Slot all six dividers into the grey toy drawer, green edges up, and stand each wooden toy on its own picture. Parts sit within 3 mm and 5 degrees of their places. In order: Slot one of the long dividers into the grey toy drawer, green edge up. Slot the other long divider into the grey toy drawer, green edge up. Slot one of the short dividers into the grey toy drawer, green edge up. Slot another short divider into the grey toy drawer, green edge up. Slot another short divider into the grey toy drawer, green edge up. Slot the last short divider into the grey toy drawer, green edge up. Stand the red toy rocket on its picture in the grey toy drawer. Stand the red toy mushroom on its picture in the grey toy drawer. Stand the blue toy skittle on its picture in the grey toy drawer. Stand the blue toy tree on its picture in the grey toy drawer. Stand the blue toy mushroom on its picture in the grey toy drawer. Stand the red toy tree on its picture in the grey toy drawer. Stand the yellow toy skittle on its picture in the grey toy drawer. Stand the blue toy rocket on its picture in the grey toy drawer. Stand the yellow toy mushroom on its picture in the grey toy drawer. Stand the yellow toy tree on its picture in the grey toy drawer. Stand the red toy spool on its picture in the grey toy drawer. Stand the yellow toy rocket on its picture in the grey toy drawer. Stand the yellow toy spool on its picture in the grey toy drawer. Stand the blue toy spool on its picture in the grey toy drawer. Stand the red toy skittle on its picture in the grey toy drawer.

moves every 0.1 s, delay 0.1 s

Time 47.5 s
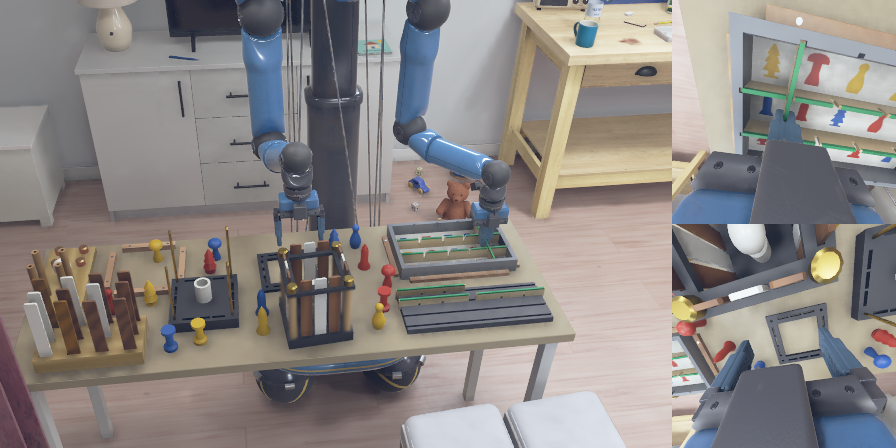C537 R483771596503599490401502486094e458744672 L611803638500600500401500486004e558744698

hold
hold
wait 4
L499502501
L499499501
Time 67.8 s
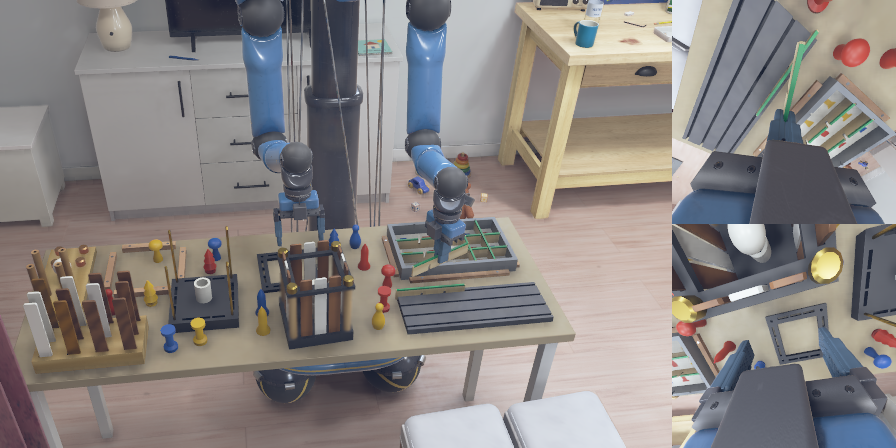C537 R483771596503599490401502486094e458744672 L573782595500600500441500581004e565742672

L506502524500482500500
L506503524501482500500
L506503524501481500500
L506503524500481500500
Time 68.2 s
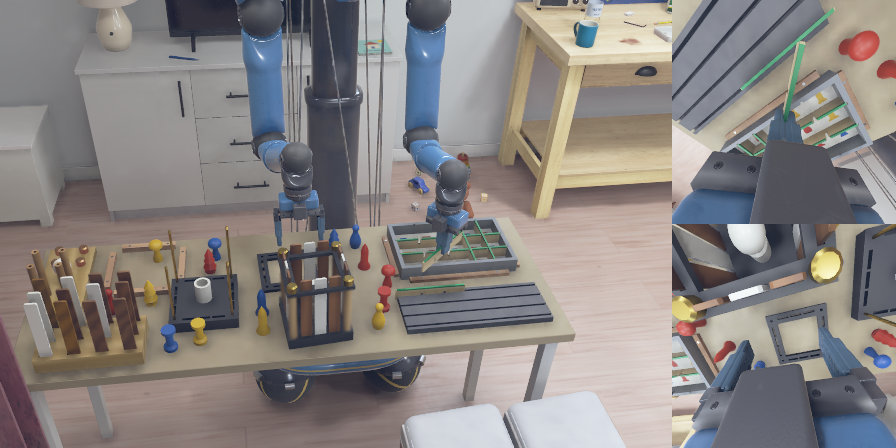C537 R483771596503599490401502486094e458744672 L576783606500600500419500558004e564744684

L506503523500482500500
L506502523500482500500
L506502524500481500500
L506503524500481500500
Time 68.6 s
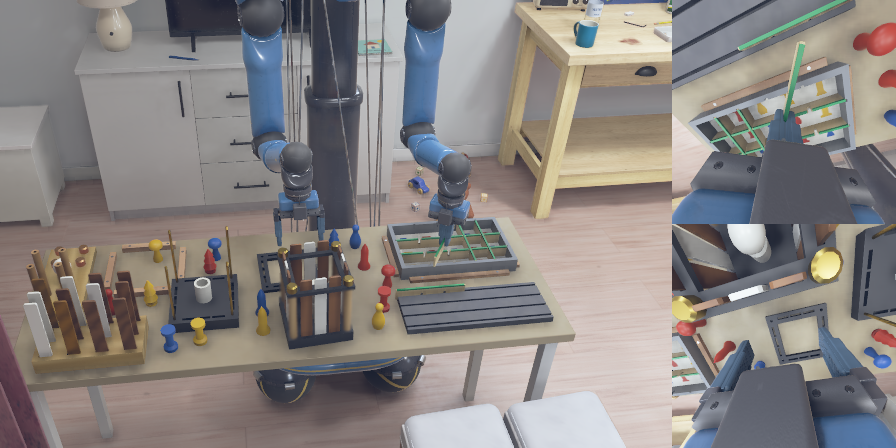C537 R483771596503599490401502486094e458744672 L578784617500600500406500533004e563744694

L506503523500482500500
L506504523500482500500
L506505523501481500500
L505506521501483500500
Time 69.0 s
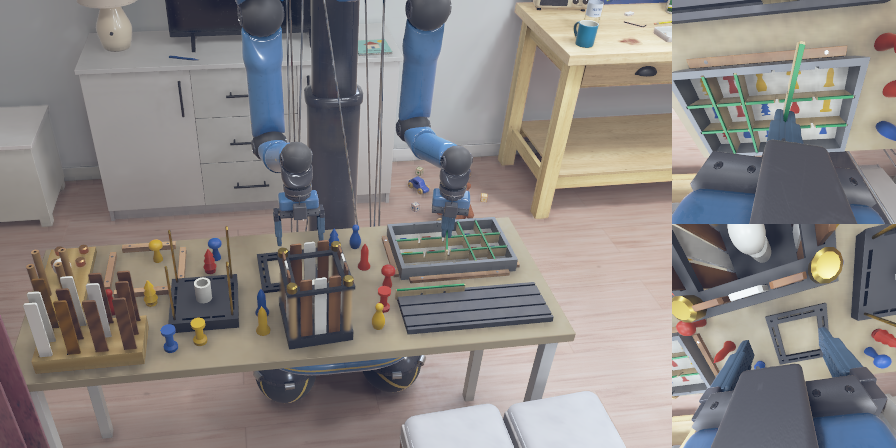C537 R483771596503599490401502486094e458744672 L581785626500600499400500508004e560744702

L504507517500487499500
L503508511500492499500
L501509506500496500500
L500508502
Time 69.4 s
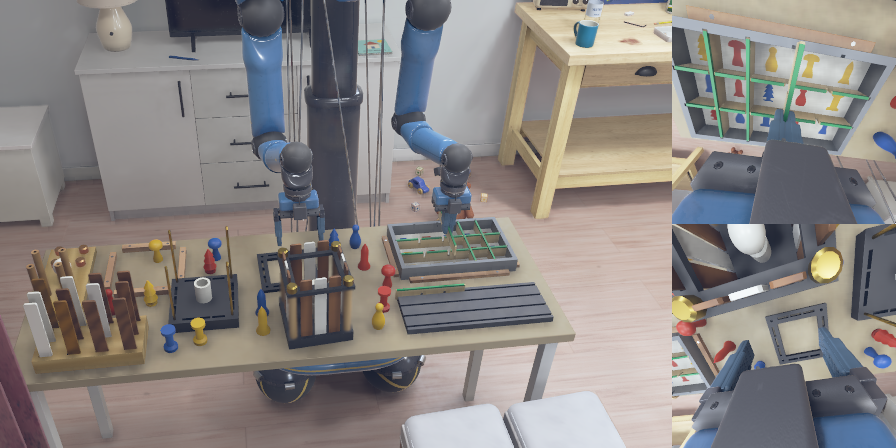C537 R483771596503599490401502486094e458744672 L582789633500600500401500488004e558743708

L500505501
L500502500500500500500
hold
hold
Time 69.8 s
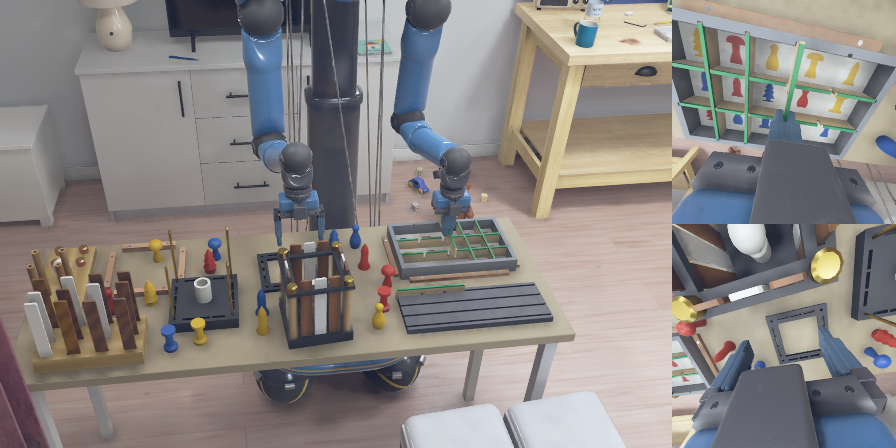C537 R483771596503599490401501486094e458744672 L582791634500600500401500486004e557743709

hold
L500502500
L500505500
L500506500
L499506500
